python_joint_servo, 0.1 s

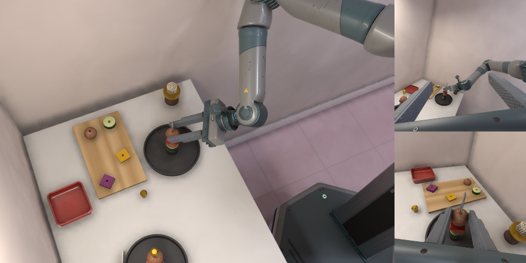R joints 58 70 -99 122 2 -79 -67, 563 -508 137, 67 -46 -59, -56 -83 1, 39. L joints 29 34 1 139 -74 68 9, 429 95 524, 12 -99 -7, -91 -14 38, 128. Torso joints 893. Camera 859 -3 1285, -28 -37 -89, -86 50 6
right.servo_j([1.012, 1.228, -1.722, 2.130, 0.039, -1.373, -1.166])
right.gripper.move(0.039)
left.servo_j([0.513, 0.591, 0.010, 2.421, -1.299, 1.181, 0.154])
left.gripper.move(0.128)
torso.move(0.893)

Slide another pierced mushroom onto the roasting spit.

right.servo_j([0.994, 1.210, -1.740, 2.096, 0.012, -1.356, -1.137])
right.gripper.move(0.037)
left.servo_j([0.514, 0.591, 0.010, 2.421, -1.299, 1.180, 0.155])
